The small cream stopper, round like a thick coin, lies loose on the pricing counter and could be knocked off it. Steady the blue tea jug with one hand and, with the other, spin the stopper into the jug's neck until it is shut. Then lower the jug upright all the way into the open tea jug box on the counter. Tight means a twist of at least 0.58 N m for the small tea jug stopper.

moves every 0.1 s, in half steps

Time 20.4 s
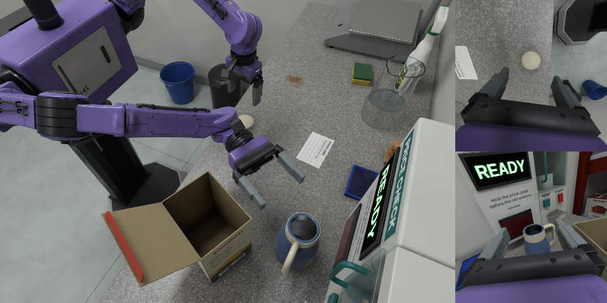C553 R522626317557507418418500443094e415592345 L505645412500600499425500566088e442553455

R500562500e502558501 L500562500e503556499
R500566500e502562501 L500568500e502560496
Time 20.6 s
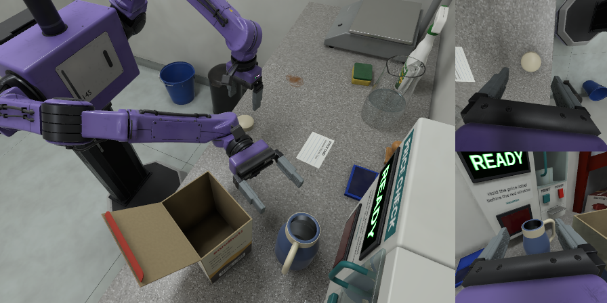C553 R523631317557507418418500443094e415596345 L505650412500600499425500566088e443557455

R500564500e502562501 L500566500e503560499
R500558500e500560500 L500560500e501558498
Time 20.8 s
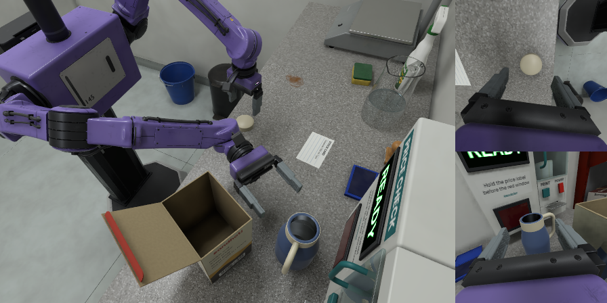C553 R523636317557507418418500443094e415601345 L505656412500600500425500566088e443562454

R500554500e500556500 L500554500e500556500
R500550500e498554499 L500550500e499554502
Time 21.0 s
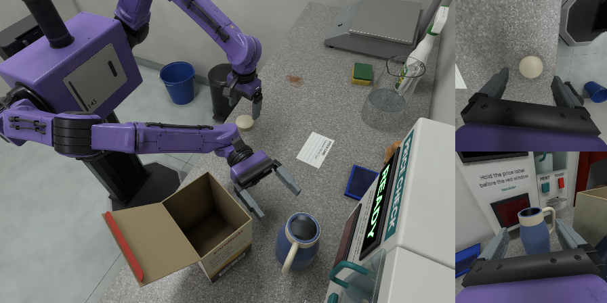C553 R523641317557507418418500443094e415606345 L505660412500600500425500566088e443566454

R498540499e498546499 L500540500e496550503
Le496534503
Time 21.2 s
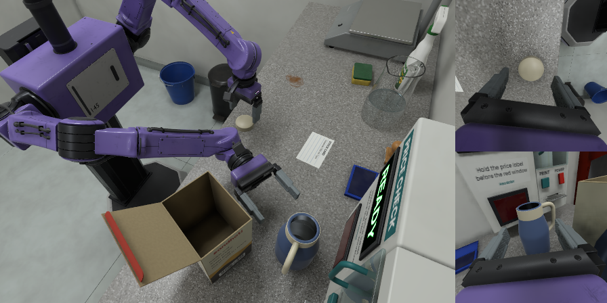C553 R523644317557507418418500443094e415610345 L505664412500600500425500566088e443570455

hold
hold
